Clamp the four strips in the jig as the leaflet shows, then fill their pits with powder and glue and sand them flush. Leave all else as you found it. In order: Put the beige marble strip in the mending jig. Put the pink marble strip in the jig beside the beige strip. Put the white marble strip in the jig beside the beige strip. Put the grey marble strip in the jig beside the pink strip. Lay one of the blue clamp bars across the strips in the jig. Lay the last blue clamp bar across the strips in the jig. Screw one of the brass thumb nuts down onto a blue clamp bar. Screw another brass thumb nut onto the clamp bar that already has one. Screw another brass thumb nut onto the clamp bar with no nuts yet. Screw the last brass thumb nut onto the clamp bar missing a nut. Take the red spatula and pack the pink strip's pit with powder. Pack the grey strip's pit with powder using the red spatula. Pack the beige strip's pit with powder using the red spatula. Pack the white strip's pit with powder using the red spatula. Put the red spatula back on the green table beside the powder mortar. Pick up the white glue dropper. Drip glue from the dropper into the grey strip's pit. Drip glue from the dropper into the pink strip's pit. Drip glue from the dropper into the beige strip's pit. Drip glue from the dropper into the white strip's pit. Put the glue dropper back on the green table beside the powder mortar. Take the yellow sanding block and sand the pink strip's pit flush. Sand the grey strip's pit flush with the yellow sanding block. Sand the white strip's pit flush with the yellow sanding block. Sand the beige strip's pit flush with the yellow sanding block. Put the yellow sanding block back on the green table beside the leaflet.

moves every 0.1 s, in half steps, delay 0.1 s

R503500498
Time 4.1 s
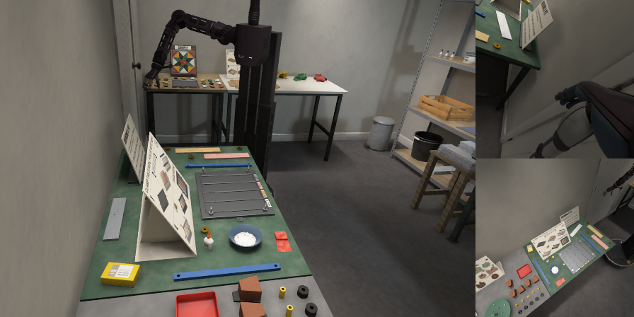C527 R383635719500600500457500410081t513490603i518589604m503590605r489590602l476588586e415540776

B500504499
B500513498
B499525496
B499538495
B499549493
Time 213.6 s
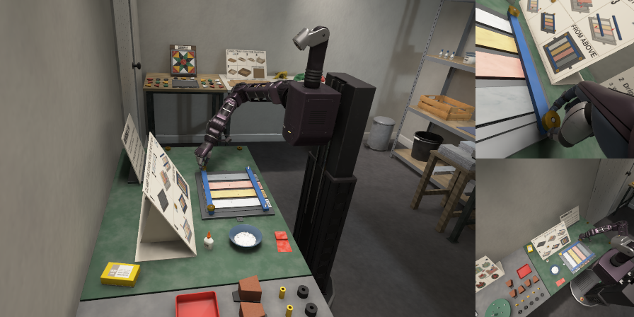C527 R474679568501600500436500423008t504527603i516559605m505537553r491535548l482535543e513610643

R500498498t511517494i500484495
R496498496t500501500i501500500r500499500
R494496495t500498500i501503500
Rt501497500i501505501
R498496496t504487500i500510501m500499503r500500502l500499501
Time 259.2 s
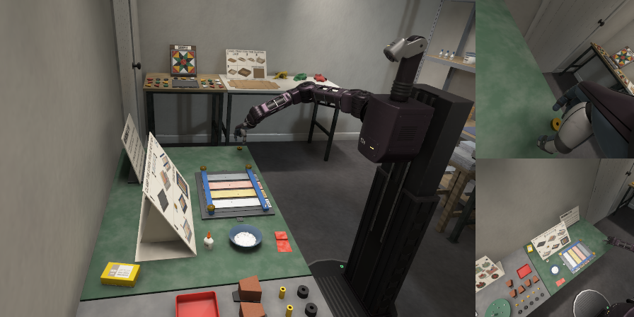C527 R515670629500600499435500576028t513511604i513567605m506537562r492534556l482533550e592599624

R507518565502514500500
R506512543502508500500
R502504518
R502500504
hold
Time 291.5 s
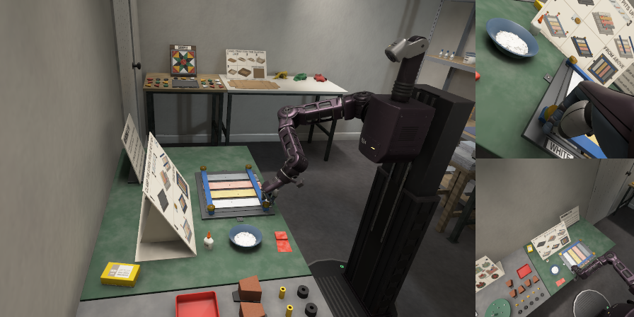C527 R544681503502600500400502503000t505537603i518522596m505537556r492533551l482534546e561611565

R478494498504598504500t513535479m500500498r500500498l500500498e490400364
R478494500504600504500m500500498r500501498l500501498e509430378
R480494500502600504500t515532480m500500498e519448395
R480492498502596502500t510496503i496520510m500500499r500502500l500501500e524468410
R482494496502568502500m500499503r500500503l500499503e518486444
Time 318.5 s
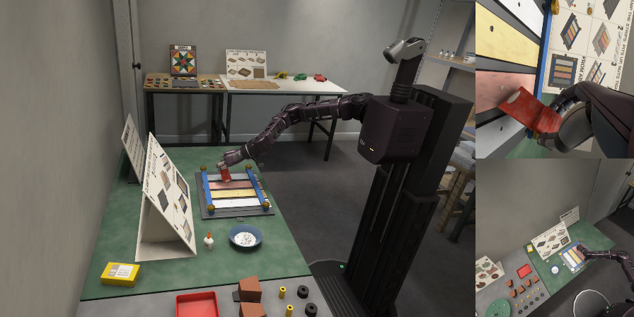C527 R497667551450566556426501433036t513514605i519562605m504562605r491536547l482535543e572618595

R526512505506498503500t502538486
R522512500506498503500e504502504
R511510495506500503500
hold
hold
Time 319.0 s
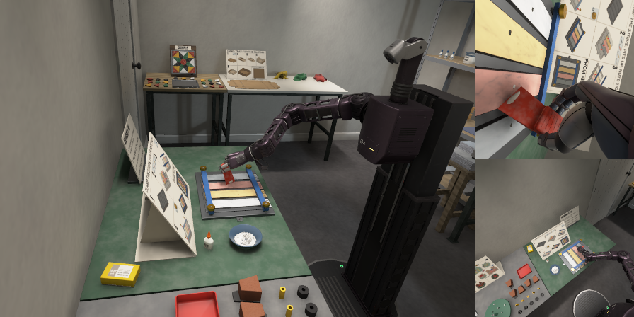C527 R500670551448563558426502432036t512514604i519562605m504562605r491536547l482535543e572619596

hold
hold
hold
R509496489513500511500
R516496480524500523500
R521496472531500527500
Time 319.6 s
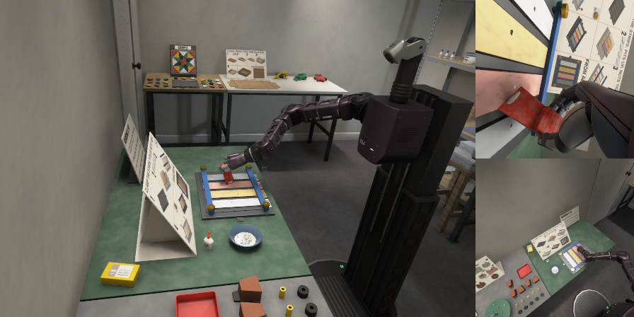C527 R501670550446557562426502433036t512514604i519562605m504562605r491536547l482535543e572621594

R519496472530500525500
R511498475520500516500
R503498476
R498500478
R498500478498500498500
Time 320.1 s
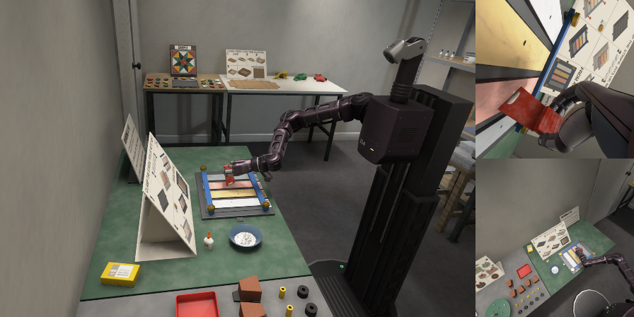C527 R503668545439538570426503433036t512514604i519562605m504562605r491536547l482535543e571624587

R493500491487500491500
R485500505476500479500
R482502514470500475500e499474528
R484502516470500475500
R491496513478500482500
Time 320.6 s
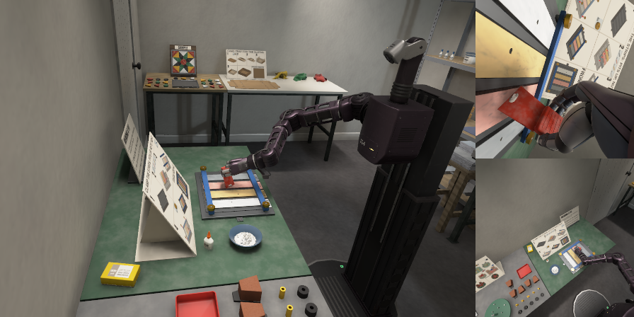C527 R500669544444554563426503433036t511514604i519562605m504562605r491536547l482535543e570622588

R493486511487500489500
R492484523t505537486i498481495
R488486535498500498500
R491490529
hold
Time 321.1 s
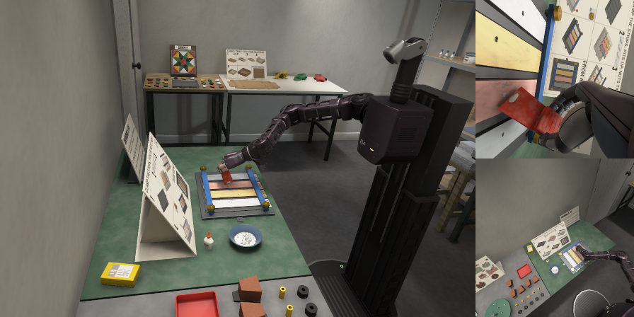C527 R497668550451566557426502433036t512514604i519562605m504562605r491536547l482535543e571618595

hold
hold
R499506488502500502500
R496512479502500504500
R500514480504500504500
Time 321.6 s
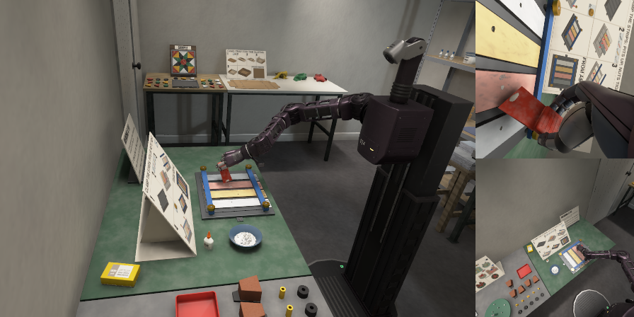C527 R497668550450565557426502433036t513514604i519562605m504562605r491536547l482535543e571618594

R503510488
R506506497502500502500
hold
hold
hold
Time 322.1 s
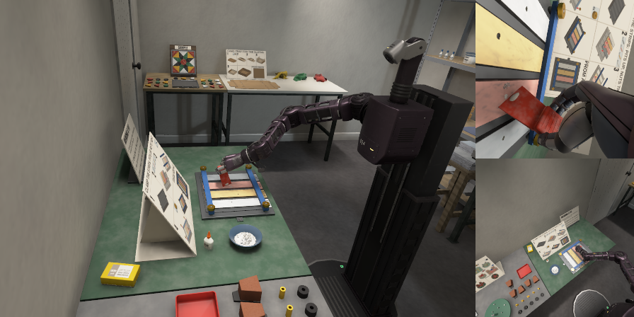C527 R497670548449563558426502433036t513514604i519562605m504562605r491536547l482535543e571620592

hold
R500500498
hold
R502500498
hold
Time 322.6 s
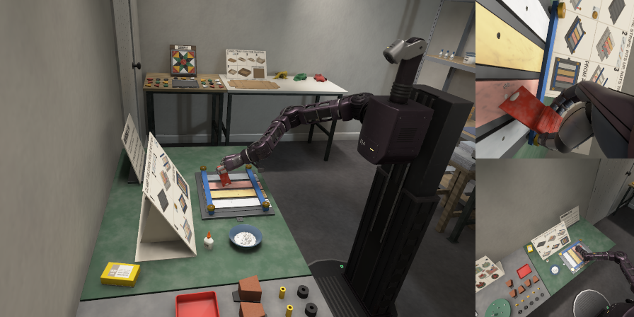C527 R496670548449563558426502433036t513514604i519562605m504562605r491536547l482535543e571620592

hold
hold
R511496491513500511500
R520494482526500521500
R525494476531500527500t502537486m501480492
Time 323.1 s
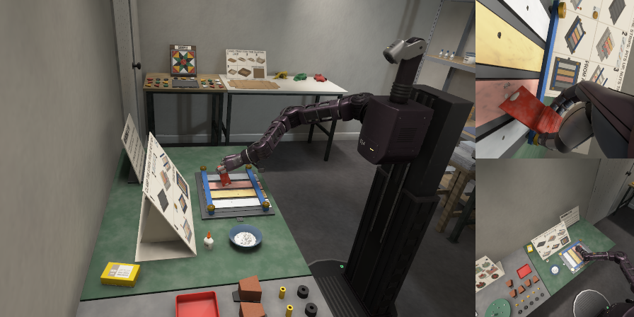C527 R498670547446558561426502433036t513514604i519562605m504562605r491536547l482535543e571622590

R524496478530500525500
R524498486520500516500
R525500495509500507500
R524500501e501498506
R522500502498500498500
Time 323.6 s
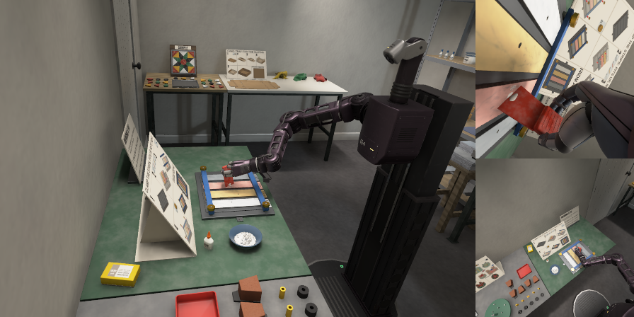C527 R502668544439538569426502433036t512514604i519562605m506562605r491536547l482535543e571625587

R509500507489500489500
R497502514478500480500
R490504519471500473500
R488502519471500473500
R489494513478500482500
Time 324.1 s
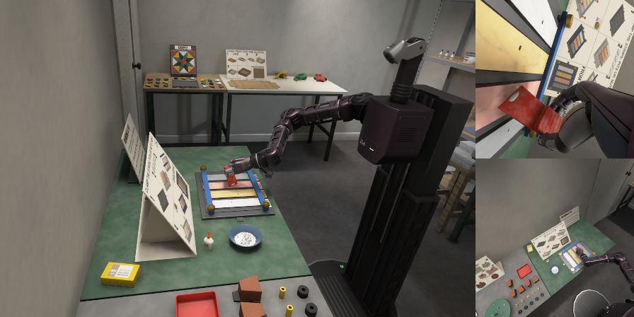C527 R504670547446557562426502433036t512514604i519562605m506562605r491536547l482535543e572621594

R489486507487500491500
R477484510494500495500t505537487
R466484517498500498500
R472490513
hold
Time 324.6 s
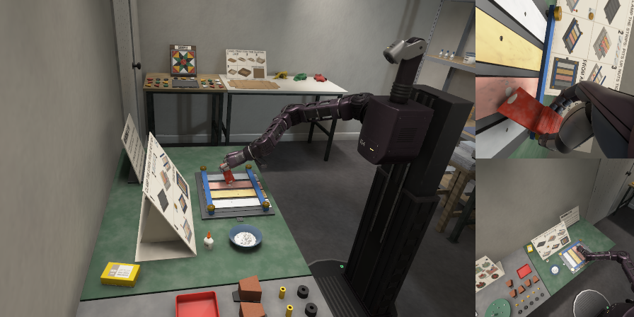C527 R498667550450566556426502433036t512513604i519562605m507562605r491536547l482535543e572618595

hold
hold
hold
R500486504
R496474516498500500500
R488472541496502500500
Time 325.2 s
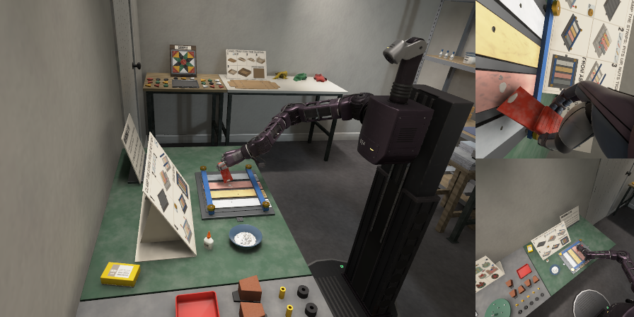C527 R497667551450566556426502433036t512513604i519562605m507562605r491536547l482535543e572618596

R479482564496504500500t505538486i499481495e514478536
R476494572496504502500e515482534
R479504562498502504500
R490518535502502504500
R499524512504500504500
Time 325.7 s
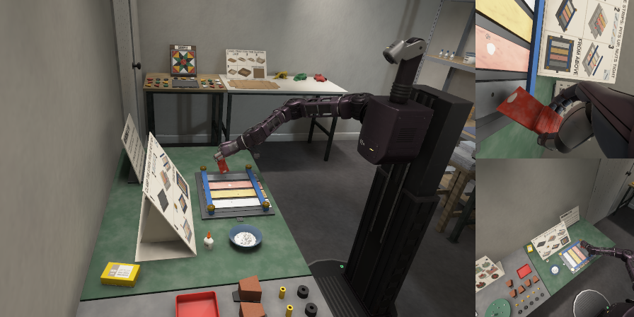C527 R492664565451567555425499434036t513513604i521562605m507562605r491536547l482535543e575614603

R502518498
hold
hold
hold
R516504500504500502500
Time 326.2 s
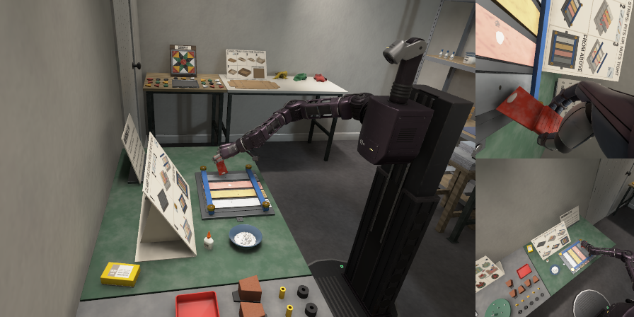C527 R491667567450566556425499434036t513513604i521562605m507562605r491536547l482535543e575616603

R528510503506500505500
R524514501506500505500
R512510497504500504500
R503506494t505538486m497480492
hold
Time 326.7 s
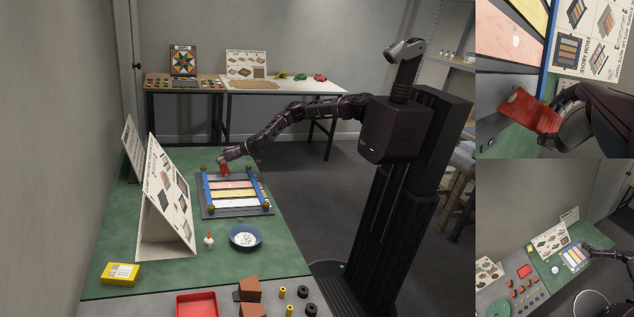C527 R495670567448562558425499434036t513513604i521562605m507562605r491536547l482535543e577618604

R502500498502500500500
hold
hold
R507498489513500511500
R514496477524500523500
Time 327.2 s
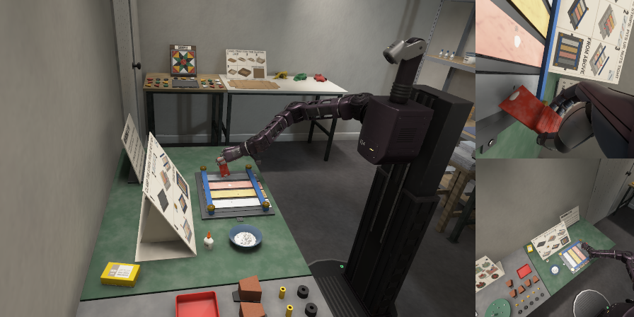C527 R495670567446559561425499434036t514513605i520562605m504561605r491536547l482535543e577619603

R519496472529500527500
R519496472529500527500
R511498473520500518500
R505500474
R499500476e488498481
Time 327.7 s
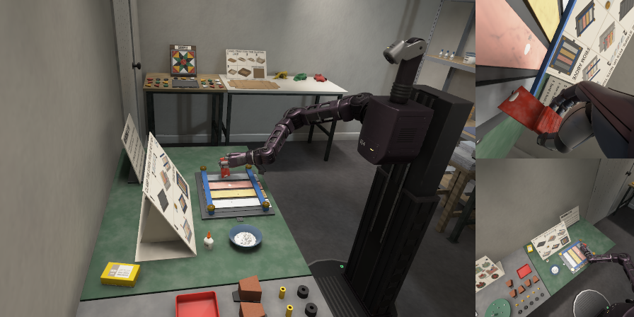C527 R498668561438537569425499434036t513513604i520562605m504561605r491536547l482535543e576624598

R496500479498502498500e490496485
R491500491487502489500
R487500505476500479500
R484502514470500475500
R484502516470500477500
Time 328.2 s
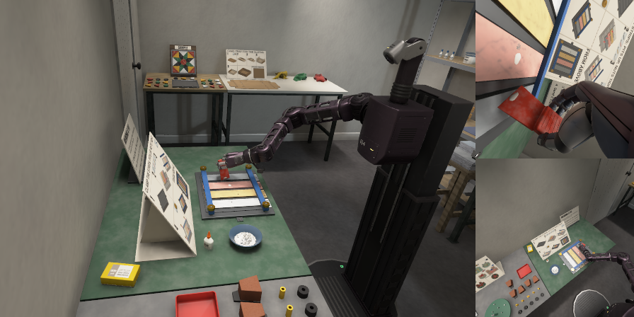C527 R495669559444552564425499434036t514513605i520562605m504561605r491536547l482535543e574622598

R489494513476500481500
R493486509485498490500
R487490513496500498500t502538486m501482492
R482498516502500502500
R489506511504500502500
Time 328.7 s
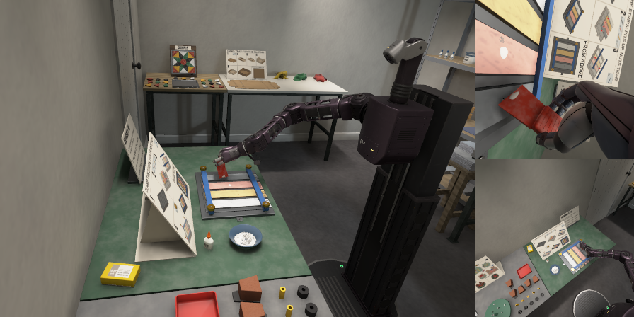C527 R492669563449564558425499434036t515513605i520562605m505561605r491536547l482535543e575619600

R502508502506500505500
R513504489515500514500
R520498482526500523500
R524496478531500527500e498520482
R524496478530500525500
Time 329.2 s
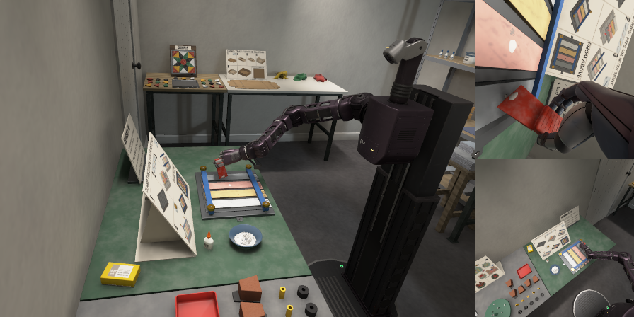C527 R493669562442550565425499434036t513513604i521562605m505562605r491536547l482535543e575621599

R526498485518500518500
R525500493
R524500499
R522500502500500498500
R511500507489500489500
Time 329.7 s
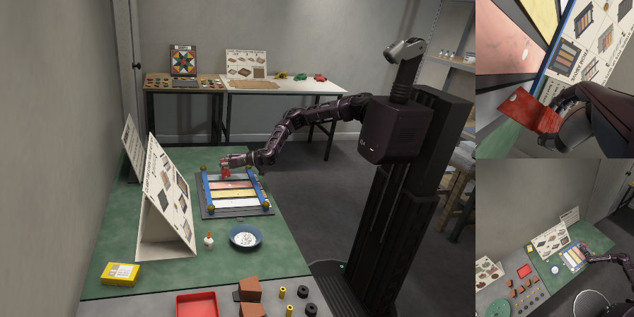C527 R499668560438537569425498434036t513513604i521562605m505562605r491536547l482535543e576624597

R496500516478502480500
R488502519470500475500
R488502519470500475500
R491494513478500482500
R491486507487500489500
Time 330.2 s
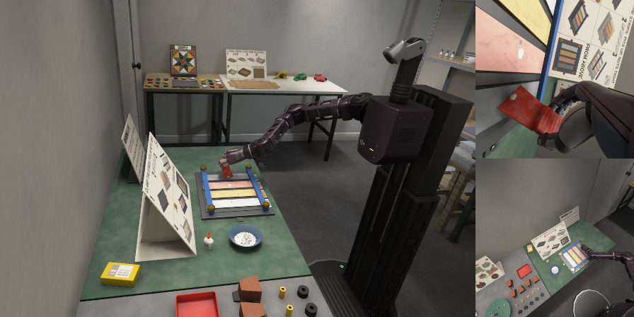C527 R498670564447560560425499434036t513513604i521562605m505562605r491536547l482535543e577620603

R496486502
hold
hold
R502498498500500500500
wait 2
R493500511502500502500
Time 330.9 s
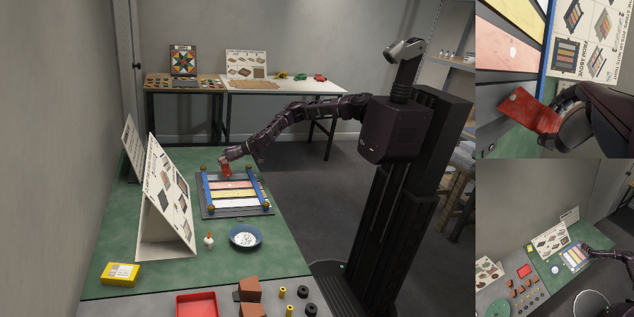C527 R497668564449564557425499434036t513513604i521562605m505562605r491536547l482535543e577618604

R488504521504500502500
R490508515504500502500
R500510500506500505500
R510504485515500514500
R516498478524500523500
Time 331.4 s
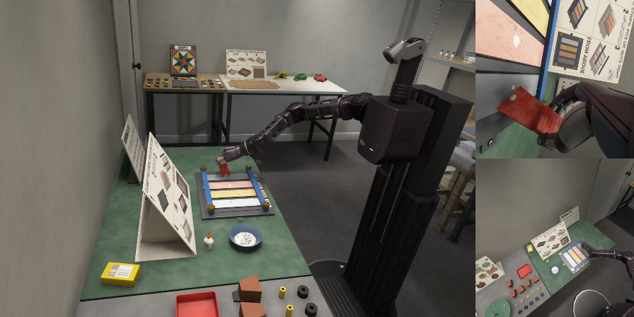C527 R495670566446558561425499434036t513513604i521562605m505562605r491536547l482535543e577620603

R519496472529500527500e494520477
R519496472530500525500
R511498473520500516500
R504500476509500507500
R499500476t505538486i497481494
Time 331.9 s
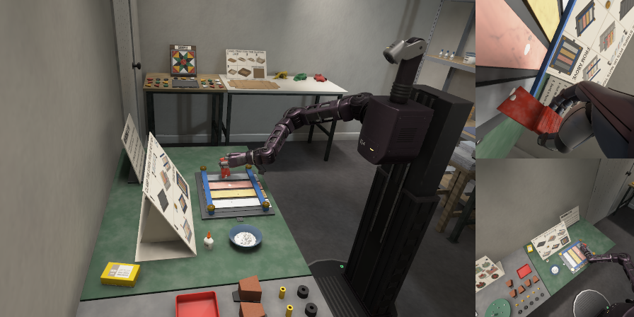C527 R498668561438536570425499434036t513513604i521562605m505562605r491536547l482535543e576624597

R496500479498500498500
R491500491487500489500
R485500505476500479500
R482502514470500475500
R484502516470500475500
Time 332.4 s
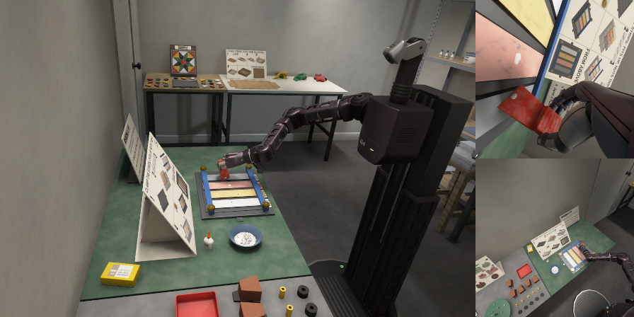C527 R495669559444553564425499434036t513513604i519562605m505562605r491536547l482535543e575622598

R491494513478500482500
R495484512485500490500
R492482523492500495500
R486484535
R489490529
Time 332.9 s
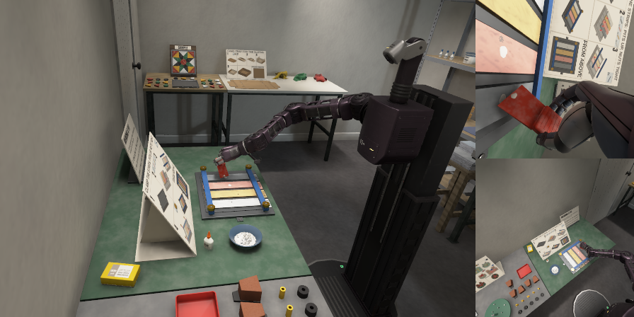C527 R493668564449565557425499434036t515513605i519562605m505561605r491536547l482535543e575619601

hold
hold
hold
Rt502538486m500482493
R502496496
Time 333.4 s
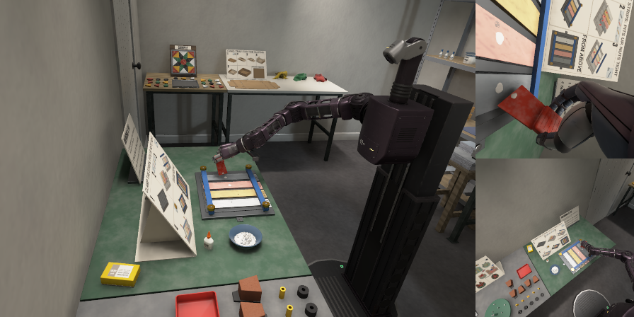C527 R491667567449565557425499434036t515513605i519562605m505561605r491536547l482535543e576617603

R505486488500498498500
R507474475500496498500
R512474443500490498500e485486486
R517480413500486498500
R521484396498484498500
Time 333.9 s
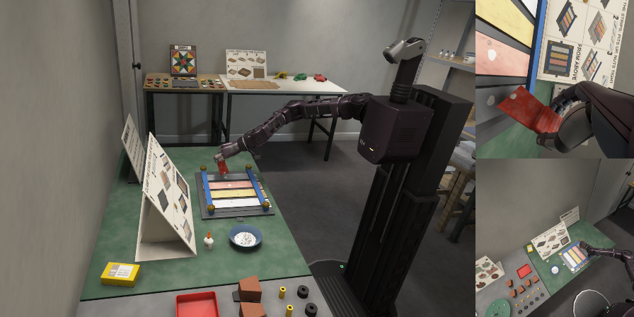C527 R493663559448566554428500431036t514513605i520562605m506561605r491536547l482535543e575616602

R521486392498484498500
R522488390500482498500
R522490390500482498500e474500443
R522490388498482498500
R522490390498484498500
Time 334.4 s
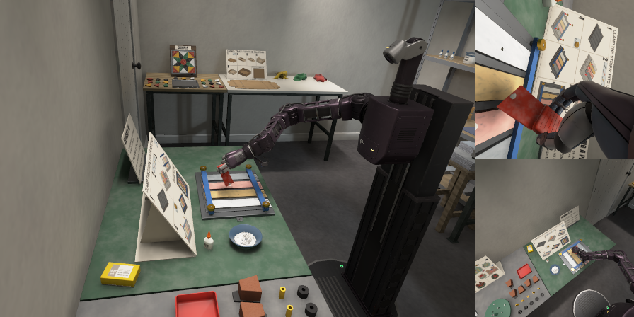C527 R498660531441567545439500421036t514513605i520561605m507561605r491536547l482535543e568617589

R524494390500484496500
R524494390500482498500
R522496388498482498500t501538486e486498426
R522498390498484498500
R522500388500482498500
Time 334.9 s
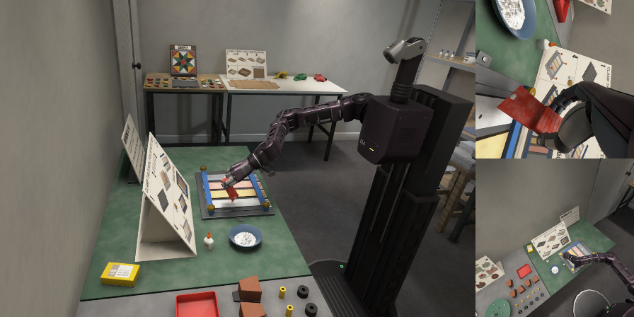C527 R503659502437569536452501413036t513513604i520561605m507561605r491536547l482535543e564618571

R524502390500482498500
R524502390500482498500
R524504390500482498500
R521508394500482498500e511494413
R520514408500484498500
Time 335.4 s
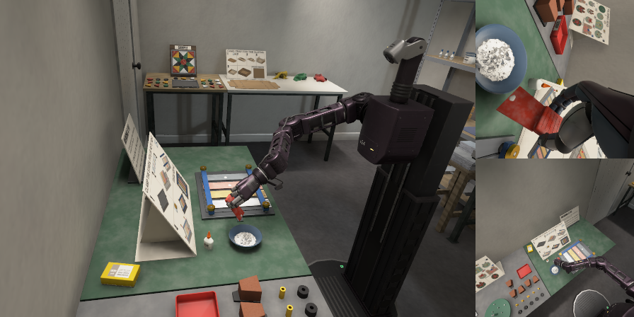C527 R508661471434571525467503406036t512513604i520561605m507562605r491536547l482535543e564618545

R514524441498490498500
R506532477t504538486m498481493
R502522498
R502508502
hold
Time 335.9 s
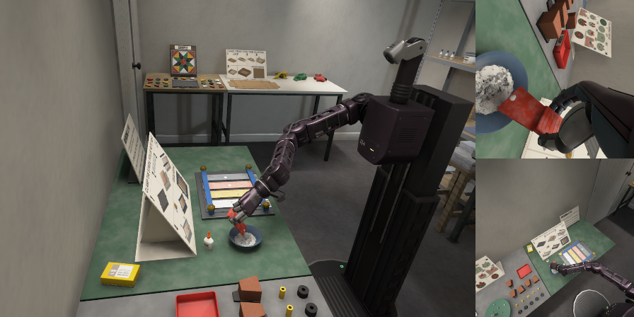C527 R510666463434572522471503404036t512513604i519561605m506562605r491536547l482535543e567620537

hold
R498514502498502502500
R496528504494506501500
R498532504
R502528502t505538487
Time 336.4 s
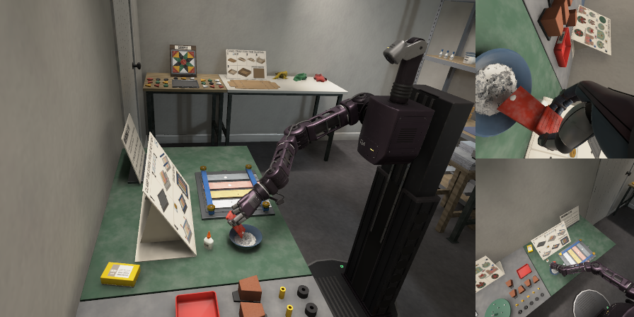C527 R509670464434572522469500405036t512513604i519561605m506562605r491536547l482535543e568622537

R502522500
R504516498
R506508497
R513502495
R517500496
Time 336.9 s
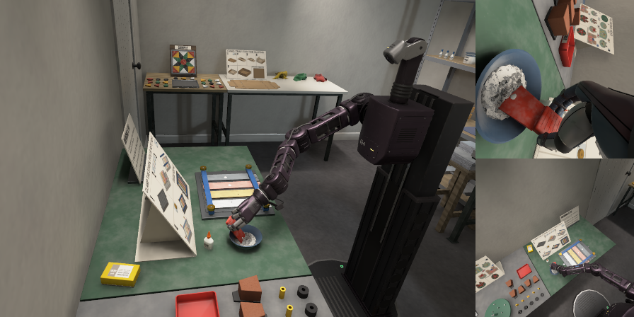C527 R509675464434572522469500405036t513513605i519561605m506561605r491536547l482535543e570625536

R517498496
R515498495500502500500
R515496495
R510486497
R506472499
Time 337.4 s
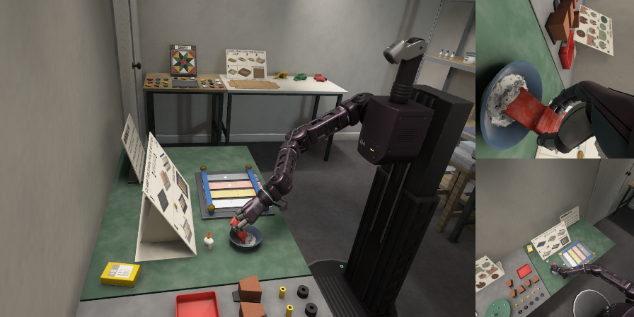C527 R513674463434572522468500405036t513513605i519561605m506561605r491536547l482535543e570625537

R500456500
R496450502
R496464502
Re496488504
hold
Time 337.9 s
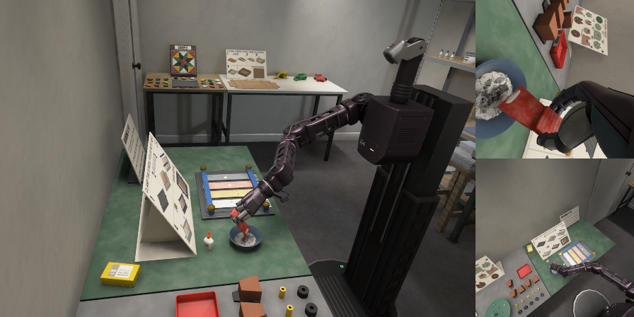C527 R512665463434572522468500405036t514513605i519561605m506561605r491536547l482535543e568621538

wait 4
R502500500
hold
Rt503538486i499482495
hold
hold
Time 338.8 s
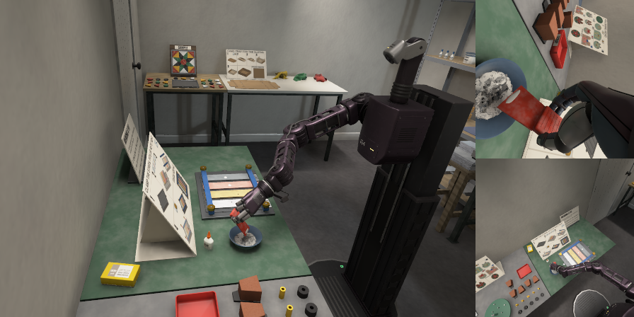C527 R512665463434572522468500405036t513513605i520561605m506561605r491536547l482535543e567621538

R501482506
R498468520
R493468552
R487480583502498502500
R485488603e481490601
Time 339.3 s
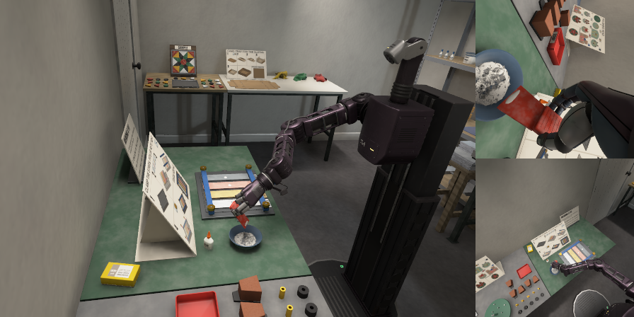C527 R510660472434571522469500405036t513513605i520561605m506561605r491536547l482535543e564619549

R487490609502500504500e489488605
R486492611502500504500
R486496611504500504500
R486502611
R487504609504500502500
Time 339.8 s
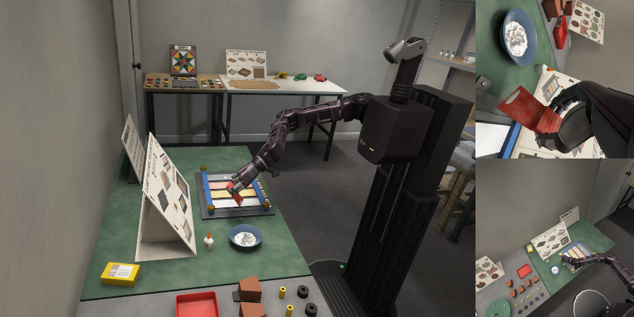C527 R506659501431569523469500405036t513513605i520561605m506561605r491536547l482535543e564617576

R487506607
R487508605502500504500e525486583
R488516597502500504500
R489524583504498504500
R497532550504500504500
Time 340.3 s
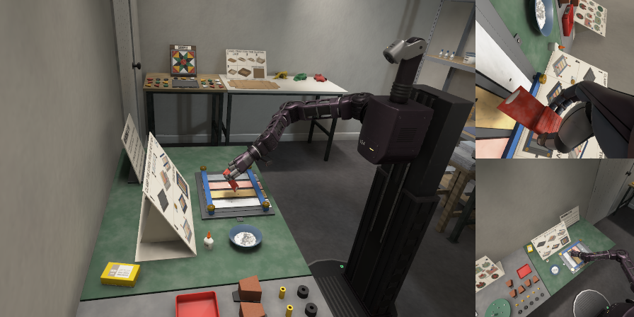C527 R503662527429566523470501405036t513513605i520561605m506561605r491536547l482535543e571615595

R502534518503500506500
R504522498
hold
R502500498
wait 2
R505506486501502508500
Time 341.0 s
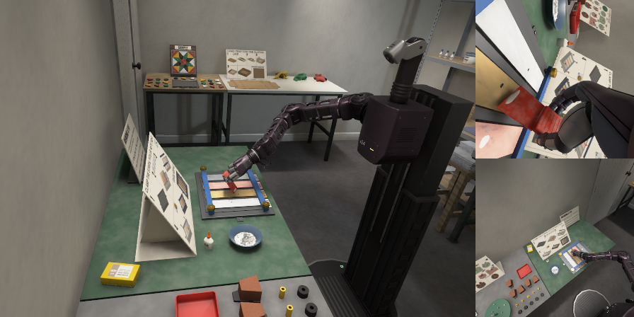C527 R503667529427564524470502405036t513513605i520561605m506561605r491536547l482535543e572618596

R508512477501502514500
R510514479501502512500
R509510493501502508500
R506504499502500504500
hold
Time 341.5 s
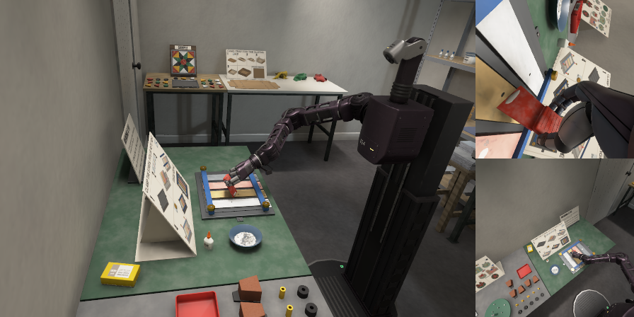C527 R504670526423558526468500405036t513513605i520561605m506561605r491536547l482535543e574624594

R502500498
hold
hold
R513498495506500515500
R525498493511500531500
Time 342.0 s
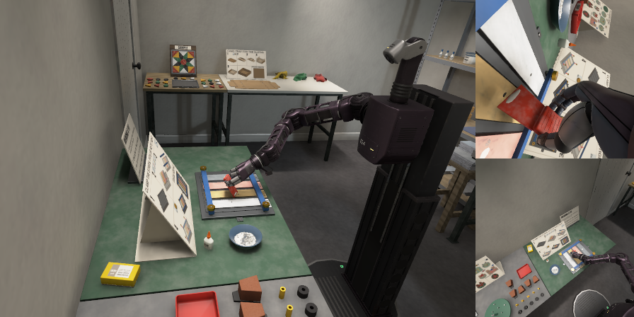C527 R504670526422557526469500405036t513513605i520561605m506561605r491536547l482535543e574625594

R533498491514500540500
R533498493512500537500
R528498499507500525500
R521500506e509504511
R519502512
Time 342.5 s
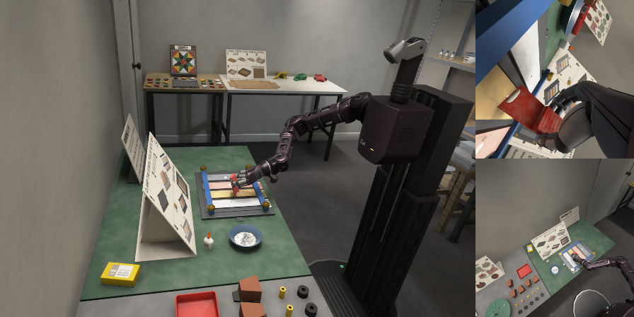C527 R511668525410532530469500405036t513513605i520561605m506561605r491536547l482535543e579632595

R517502512500502498500
R505502511496500483500
R489502511491500469500
R479502510488500463500
R479502508488500463500
